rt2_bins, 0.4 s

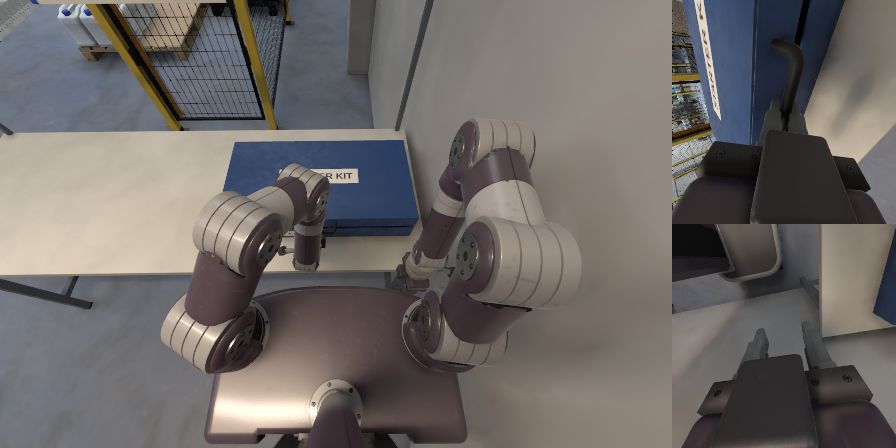R 223 -210 967, -1 0 -100, 100 1 -1, 50. L 422 76 908, 72 -1 -69, -69 -1 -72, 14. Base. Head 0 62. Camera 5 -2 1747, 47 0 -88, 0 -100 0

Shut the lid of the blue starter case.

0 128 128 128 128 128 128 120 127 128 120 128 129 128 229 128 128 128 128 128
